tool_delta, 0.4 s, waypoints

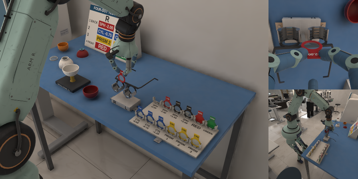R -55 538 911, -13 98 14, -36 -17 92, 43, tips 0 -17 146, 14 10 146, -47 27 147. Base. Camera 688, -1 57 82, 100 2 0

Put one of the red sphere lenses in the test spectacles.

R508519527500500500486t500506498i494492496m500500500 B500500500
